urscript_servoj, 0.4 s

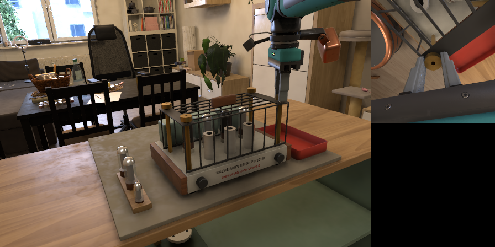R joints 52 1 93 0 86 87, 429 -479 215, -1 0 -100, 66 -76 -1, 26. Camera 146 177 399, 65 -67 -35, -73 -68 -6
servoj([0.9142, 0.0131, 1.6275, -0.0048, 1.5052, 1.5126])
rq_move(196)

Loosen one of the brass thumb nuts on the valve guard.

servoj([0.9170, 0.0110, 1.6285, 0.0052, 1.5008, 0.4340])
rq_move(228)
